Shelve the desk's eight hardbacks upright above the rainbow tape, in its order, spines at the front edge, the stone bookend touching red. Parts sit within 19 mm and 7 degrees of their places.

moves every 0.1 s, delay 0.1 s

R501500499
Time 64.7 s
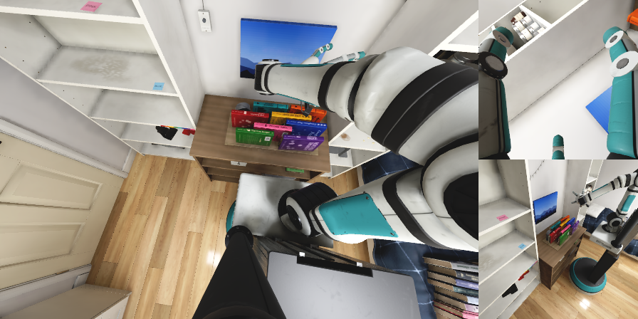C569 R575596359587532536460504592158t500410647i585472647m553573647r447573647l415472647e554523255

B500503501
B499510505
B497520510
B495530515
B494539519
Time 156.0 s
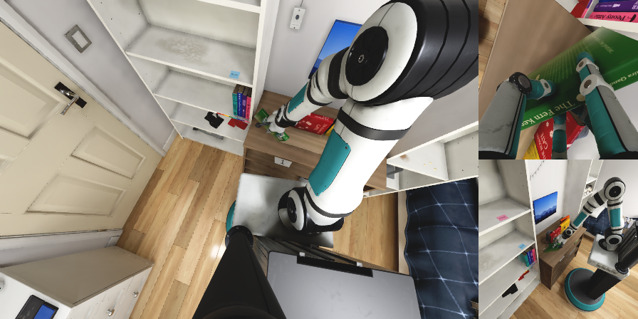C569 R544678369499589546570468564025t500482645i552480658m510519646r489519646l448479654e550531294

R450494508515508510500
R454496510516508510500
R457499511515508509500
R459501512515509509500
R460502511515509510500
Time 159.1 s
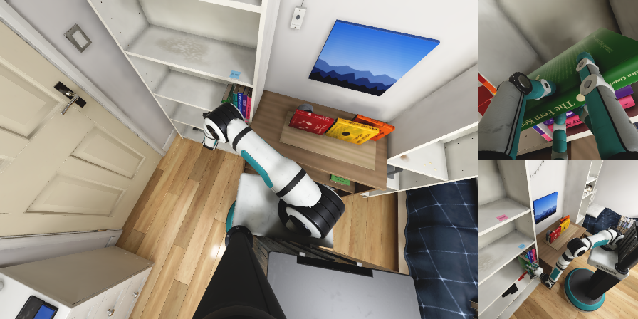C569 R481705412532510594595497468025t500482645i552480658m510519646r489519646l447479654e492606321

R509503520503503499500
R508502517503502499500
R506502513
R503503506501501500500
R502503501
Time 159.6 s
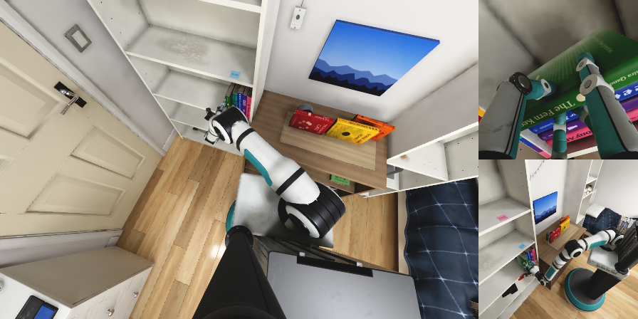C569 R485708422537507593593497463025t500482645i552480658m510519646r489519646l447479654e496615325

R501501499
hold
hold
R501500498t500513493i501504500m495488494r506487494l501504500
Rt500501500i499500500m500499500r500499500l500500501
R500500497t500499500i499500500m500501500r499500500l499500500
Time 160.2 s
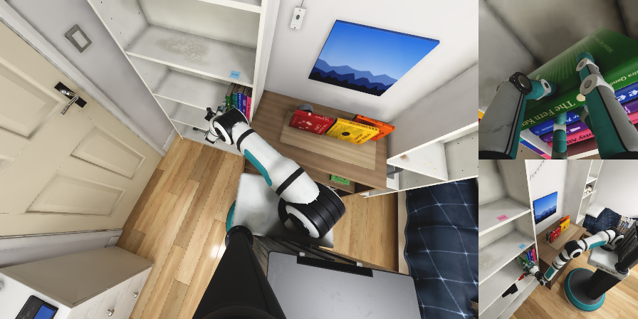C569 R485709423538507592593497463026t500482645i552480657m510520646r489519646l448479654e496617325

Ri500501500r499500499l500501500
Rt500499499i501501500m500499499
R500499497t500499499i506500499m501499499r499500499l496500500
R498499491499499501500t500493501i538491489m505502500r496502500l473495496
R496499485498498501500t500490502i559486475m509505500r492505500l446487481
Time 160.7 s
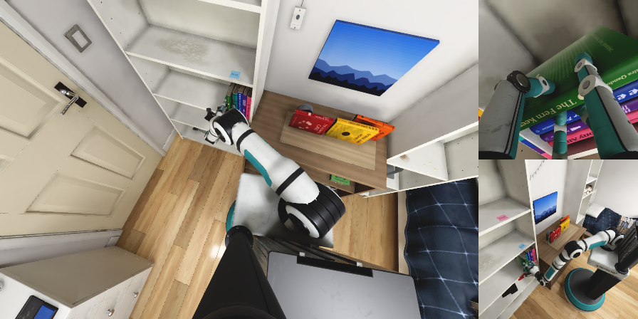C569 R485709423538506592593497463031t500479645i551479658m511522647r488522647l448478654e496617325

R492499478497497502500t500490502i557486471m509506500r492505500l456490483
R487501476496495503500i534490478m504503500r496504500l473493486
R483506487496495503500t500497500i512496491l488496491
R482512501496496503500l490496491
R488511512497497502500i504499496l492497493
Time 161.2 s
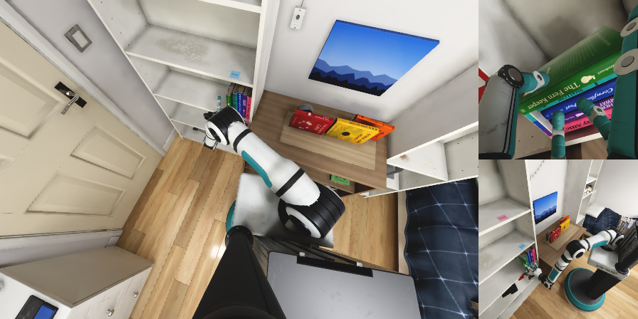C569 R479711414531513594595499469050t500468647i608465634m520527646r481527647l396466637e492611322

R496506515i504499496
R503501517i503499497
R506499517l499500499
R508498516
R507498514
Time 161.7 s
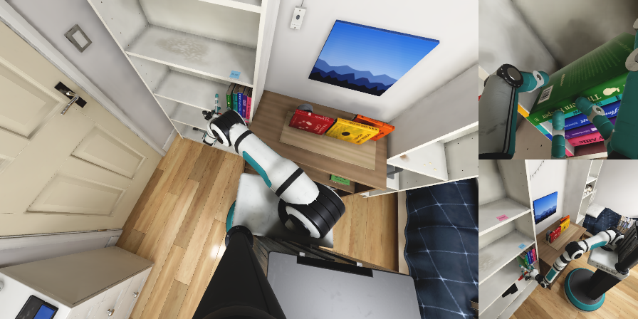C569 R477715422528516595596500471049t500467647i612464630m519525646r481527647l388463629e494616324

R503498508
Rm501503502
hold
hold
Rm502502501
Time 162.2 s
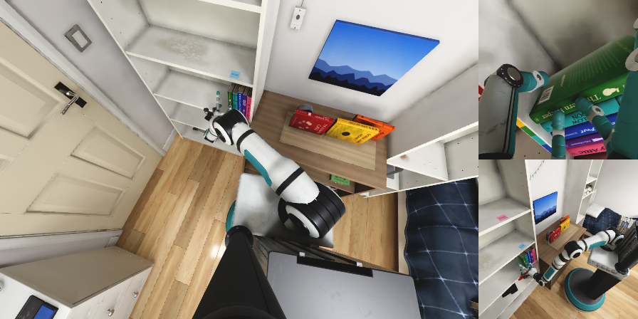C569 R478714426528516595596500472049t500467647i612464630m519526647r481527647l387463629e496617325

R502499499m502502501
hold
hold
hold
R501498488499500501500t500498500m503503500r499501500
